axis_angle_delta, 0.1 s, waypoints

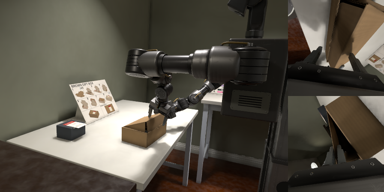R 516 -211 122, 54 81 -22, -37 -1 -93, 10. L 480 -112 126, 28 -37 -88, 94 -7 33, 86. Base. Camera 98 931 476, 40 -90 -19, -91 -42 4

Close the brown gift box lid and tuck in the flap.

right position: -0.7 -0.9 0.0; rotation: -0.60 0.80 0.08 0.2; gripper: 1.8
left position: -0.1 0.0 0.0; rotation: 0.32 0.82 -0.47 0.4; gripper: 8.6
base: 0.0 0.0 0.0
